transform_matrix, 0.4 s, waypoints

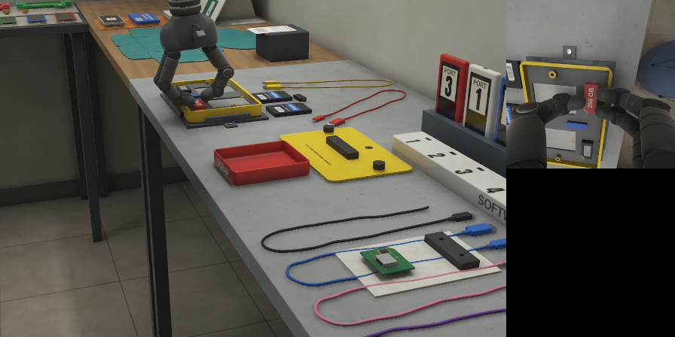R 513 -510 884, 6 -6 -100, -70 71 -9, 14, tips 0 -19 160, 15 18 160, -15 18 160. Base. Camera -637 -1195 1278, 83 41 -37, 44 -90 -1
matrix: -0.710 -0.701 0.059 0.513 -0.704 0.707 -0.063 -0.510 0.003 -0.087 -0.996 0.884; gripper: 0.014; thumb: 0.000 -0.019 0.160; index: 0.015 0.018 0.160; middle: -0.015 0.018 0.160
base: 0.000 0.000 0.000

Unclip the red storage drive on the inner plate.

matrix: -0.710 -0.704 0.028 0.513 -0.704 0.710 -0.027 -0.511 0.000 -0.039 -0.999 0.882; gripper: 0.017; thumb: 0.000 -0.021 0.160; index: 0.015 0.020 0.160; middle: -0.015 0.020 0.160
